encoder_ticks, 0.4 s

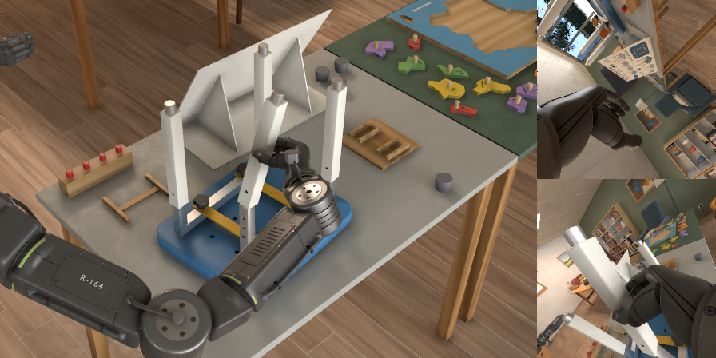R joints 11 72 0 82 141 -56 16, 521 -408 357, 12 97 -19, 99 -14 -9, 24, tips 13 17 105, 18 55 105, 3 54 105, -11 53 103, -23 51 92. L joints 70 60 -95 70 -130 -30 120, 690 372 239, 99 14 3, -15 99 5, 43, tips 12 -11 105, 17 -67 105, 3 -67 105, -10 -67 102, -24 -69 92. Torso joints 704. Base. Camera -378 -938 1203, 65 38 -66, 51 -86 1
2177,2867,2042,2979,3649,1408,2225,24,13,17,105,18,55,105,3,54,105,-11,53,103,-23,51,92,2839,2733,963,2843,573,1703,3417,43,12,-11,105,17,-67,105,3,-67,105,-10,-67,102,-24,-69,92,704,0,0,2048

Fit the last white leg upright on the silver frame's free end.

2064,2871,2149,3064,3611,1456,2201,9,13,32,102,17,47,103,3,52,104,-10,49,101,-23,52,92,2838,2732,963,2842,573,1702,3417,43,13,-11,105,17,-67,105,3,-67,105,-10,-67,102,-24,-70,92,704,0,0,2048
